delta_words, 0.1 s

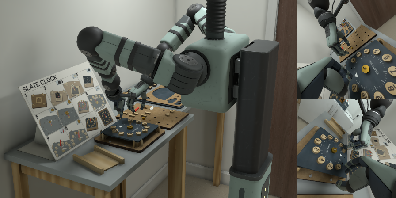R -47 651 1691, -3 100 5, -86 0 -51, 30, tips 12 18 105, 20 61 105, 5 61 105, -9 34 55. L -113 646 1594, -1 100 0, -15 0 -99, 0, tips 18 -37 67, 14 -40 105, 5 -36 62, -8 -34 55. Base. Camera 741, 0 34 94, 100 0 0

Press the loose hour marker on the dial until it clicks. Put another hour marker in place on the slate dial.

R right 38 away 36 tipnear 1 cw 6 tipright 1t500500500i500500500m500500500r500500500 L right 22 down 1 away 39 tipaway 0t500500500i500500500m500500500r500500500 B500500500
